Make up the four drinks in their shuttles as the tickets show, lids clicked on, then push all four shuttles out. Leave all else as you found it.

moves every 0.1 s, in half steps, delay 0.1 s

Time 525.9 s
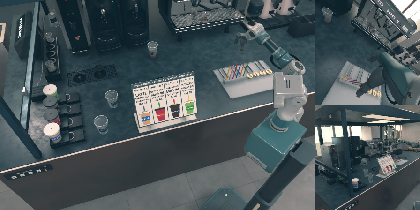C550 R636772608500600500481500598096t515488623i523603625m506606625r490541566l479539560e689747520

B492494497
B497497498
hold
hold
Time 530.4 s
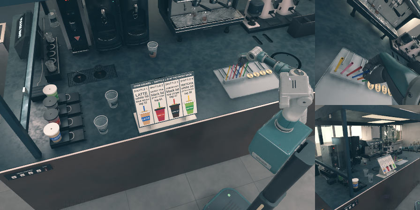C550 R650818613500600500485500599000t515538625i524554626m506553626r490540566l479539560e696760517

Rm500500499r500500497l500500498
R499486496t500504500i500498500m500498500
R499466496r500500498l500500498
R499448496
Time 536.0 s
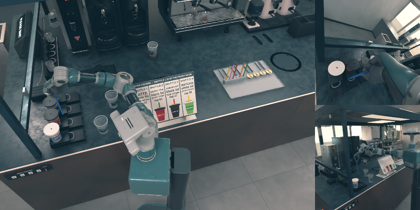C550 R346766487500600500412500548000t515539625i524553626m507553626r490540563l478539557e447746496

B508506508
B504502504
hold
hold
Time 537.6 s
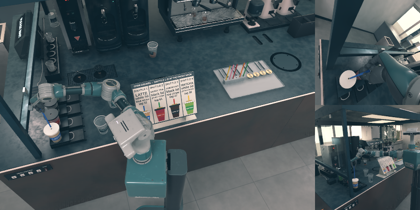C550 R330779472499600503411498545000t515539625i524553626m507553626r490540563l478539557e430751486

hold
R503502497
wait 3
R501500496
R502504494
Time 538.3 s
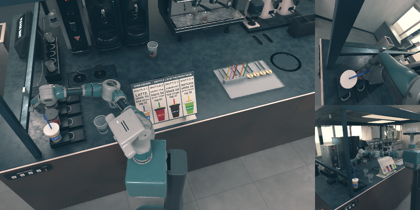C550 R330780472499600503411498545000t515539625i524553626m507553626r490540563l478539557e430751486

R502512494
R503520497
R503524497
R503524497
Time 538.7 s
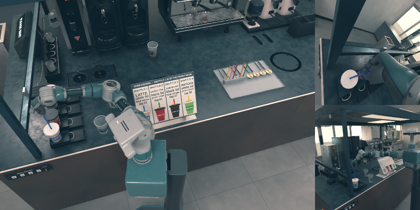C550 R330783471499600503411498545000t515539625i524553626m507553626r490540563l478539557e430752486

hold
R503504499
hold
hold
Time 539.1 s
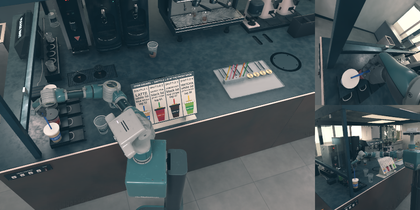C550 R330786471499600503411498545000t515539625i524553626m507553626r490540563l478539557e431754486

hold
hold
R501518496
R501540496
R501556496e506512502
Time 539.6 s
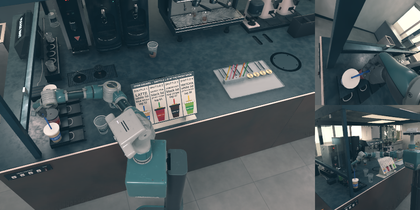C550 R330789471499600503411498545000t515539625i524553626m507553626r490540563l478539557e431754486

R501562496
R503562497
R503562497
R501550498
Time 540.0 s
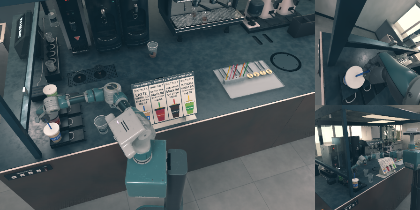C550 R330803471499600503411498545000t515539625i524553626m507553626r490540563l478539557e432758487

R501538496
R503526497
R503516497
R503506497
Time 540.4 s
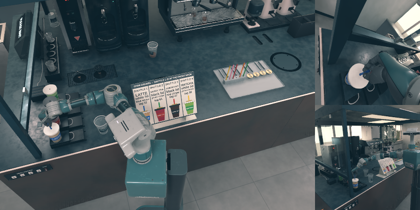C550 R330811471499600503411498545000t515539625i524553625m506552625r490540563l478539557e432761486

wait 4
Rt500502499i500499500
Rt499500500i500499500m500501500
Rt500499500i500501500
Rt500498500i500502500m500502500
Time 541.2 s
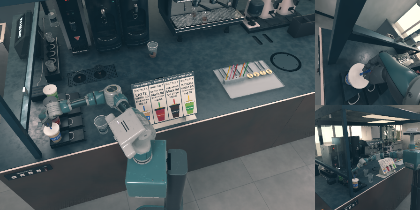C550 R330811471499600502411498545000t515538625i524554626m506552625r490540563l478539557e432761486

Rt500498500i500503500m500503500
Rt500497500i500503500m500504500
Rt500492500i500508500m500510500r500500501l500500501
Rt500494500r500500502l500500502
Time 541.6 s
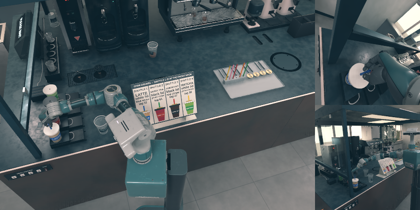C550 R330812471499600502411498545006t515536625i524557626m506556625r490540563l478539557e432762486

hold
R501498498r500500502
Rl501500501
Rr500500501
R503486497
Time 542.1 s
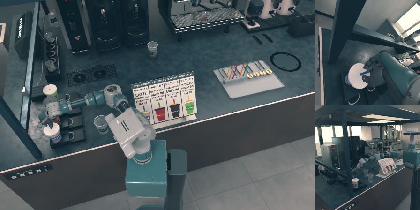C550 R330812471499600502411498545018t515530625i524563626m506564625r490540565l478539559e432762486

R505464498
R516444501
R535432508498500499500
R552428514
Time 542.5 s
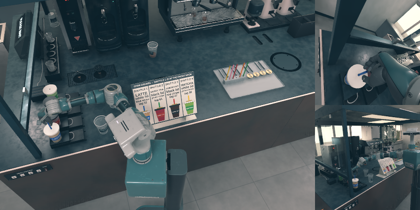C550 R332803472499600502411498545019t515530625i524563626m506564625r490540566l479539559e435758488

R562430517498500499500
R556440515
R543456511497500497500
R526472505
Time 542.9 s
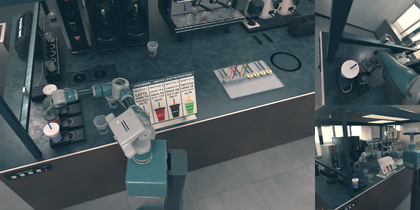C550 R344790476499600501411499545019t515530625i524563626m506564625r490540566l479539559e444754494

hold
hold
hold
hold
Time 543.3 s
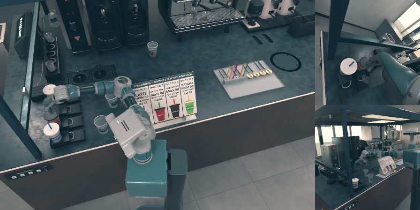C550 R345787476500600500411500546019t515530625i524563626m506564625r490540566l479539559e445753494

hold
hold
R504498499
hold
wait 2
